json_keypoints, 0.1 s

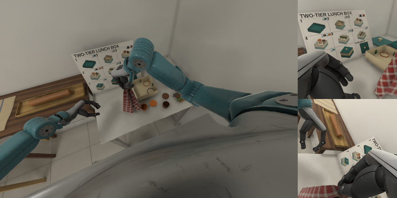R 425 -31 1046, 0 0 -100, 77 64 0, 0, tips 15 41 125, 21 49 125, 5 48 125. L 426 149 921, -11 -63 -77, -99 17 0, 28, tips 15 -26 124, 21 -68 125, 4 -68 126. Base. Head -23 59. Camera 105 -26 1429, 47 -20 -86, -39 -92 0
{"right": {"points": [425.9, -31.0, 1166.1, 417.8, -37.5, 1046.2, 433.1, -24.7, 1046.1], "thumb": [14.7, 40.8, 124.8], "index": [21.2, 48.6, 125.1], "middle": [5.4, 47.7, 125.4]}, "left": {"points": [439.0, 225.4, 1013.1, 402.6, 153.5, 921.1, 449.5, 145.4, 921.2], "thumb": [15.2, -25.7, 124.3], "index": [21.1, -68.2, 125.4], "middle": [4.2, -68.4, 125.6]}, "base": [0.0, 0.0, 0.000], "head": [-0.400, 1.037]}

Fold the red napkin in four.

{"right": {"points": [426.1, -30.8, 1165.8, 417.9, -37.5, 1045.9, 433.2, -24.6, 1045.8], "thumb": [18.4, 68.6, 111.7], "index": [18.7, 29.4, 115.7], "middle": [5.0, 38.7, 120.0]}, "left": {"points": [439.2, 225.5, 1013.0, 402.5, 153.6, 921.0, 450.0, 145.5, 921.0], "thumb": [15.3, -25.4, 124.4], "index": [21.0, -68.6, 125.6], "middle": [4.2, -68.6, 125.7]}}
